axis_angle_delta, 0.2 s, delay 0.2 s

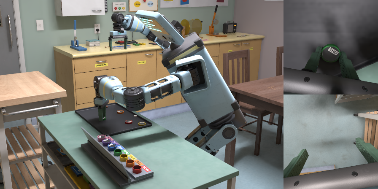R 524 -342 334, 1 0 -100, 76 65 1, 110. L 552 199 29, 1 0 -100, 18 98 1, 41. Base. Camera 223 1935 702, 6 -95 -29, -100 -6 0

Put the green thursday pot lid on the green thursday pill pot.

right position: 0.0 0.0 0.0
left position: -1.5 4.6 6.1; rotation: 0.68 0.73 0.08 0.2; gripper: 3.6
base: 0.0 0.0 0.0
